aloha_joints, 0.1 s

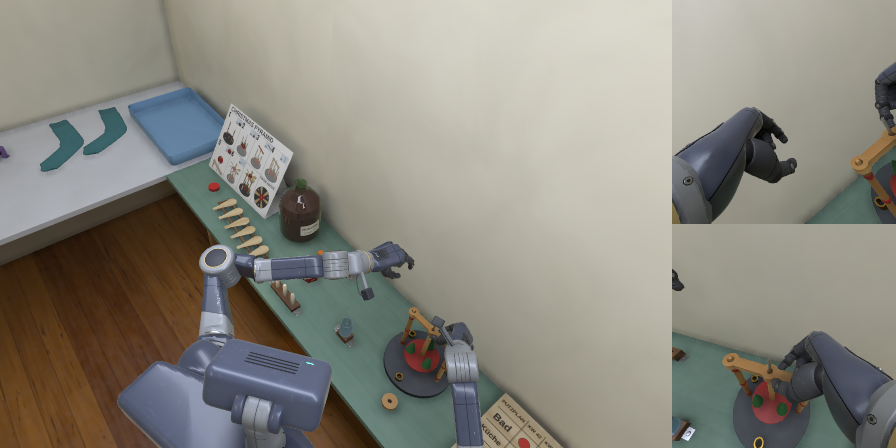R joints 42 63 -57 101 46 -78 66, 582 -133 215, 17 52 -84, 96 -28 2, 6, tips 16 31 124, 16 61 126, 7 44 67, -10 42 59, -22 40 54. L joints 38 94 -80 91 55 -36 40, 640 35 312, 49 -30 -82, -70 43 -57, 15, tips 15 -26 124, 15 -68 125, 7 -43 74, -10 -40 66, -21 -39 59. Torso joints 490. Base. Camera -125 -198 1304, 58 36 -73, 58 -81 6
[0.655, 1.637, -1.391, 1.585, 0.960, -0.628, 0.704, 0.16, 0.015, -0.026, 0.124, 0.015, -0.068, 0.125, 0.007, -0.043, 0.074, -0.010, -0.040, 0.066, -0.021, -0.039, 0.059, 0.735, 1.100, -0.997, 1.759, 0.808, -1.361, 1.155, 0.06, 0.016, 0.031, 0.124, 0.016, 0.061, 0.126, 0.007, 0.044, 0.067, -0.010, 0.042, 0.059, -0.022, 0.040, 0.054, 0.490, 0.000, 0.000, 0.000]

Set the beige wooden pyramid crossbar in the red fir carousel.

[0.667, 1.634, -1.386, 1.594, 0.958, -0.633, 0.711, 0.16, 0.015, -0.025, 0.125, 0.015, -0.068, 0.126, 0.007, -0.043, 0.073, -0.010, -0.040, 0.066, -0.021, -0.039, 0.059, 0.735, 1.100, -0.997, 1.759, 0.808, -1.362, 1.156, 0.00, 0.016, 0.035, 0.123, 0.017, 0.056, 0.125, 0.007, 0.044, 0.066, -0.010, 0.042, 0.059, -0.021, 0.041, 0.054, 0.490, 0.000, 0.000, 0.000]
